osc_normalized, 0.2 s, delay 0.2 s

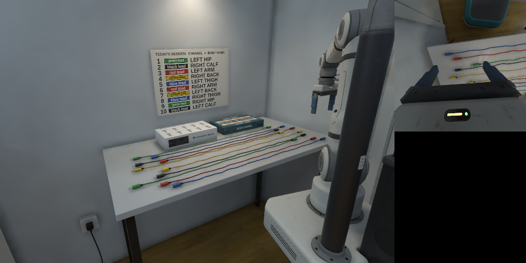R 413 -249 176, 0 0 -100, -18 98 0, 110. Base. Camera -399 573 427, 92 -22 -32, -24 -97 -4

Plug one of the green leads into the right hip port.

[0.000, 0.000, -0.059, 0.000, 0.000, 0.000, -1.00, 0.000, 0.000, 0.000]
